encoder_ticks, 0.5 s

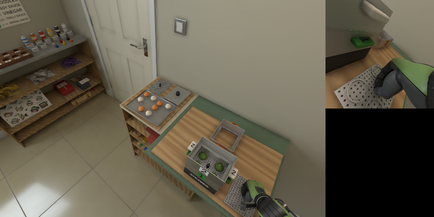R joints -36 39 100 -34 57, 278 -401 30, 0 0 -100, 90 -43 0, 6, tips 15 35 125, 24 57 126, 7 56 126, -10 40 59. Torso joints 868. Base. Camera 129 -9 822, 67 -8 -74, -11 -99 0
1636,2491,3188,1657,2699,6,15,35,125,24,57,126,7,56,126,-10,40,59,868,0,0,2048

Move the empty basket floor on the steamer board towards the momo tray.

1638,2596,3302,1442,2861,0,16,43,122,23,52,125,6,54,124,-10,41,58,868,0,0,2048
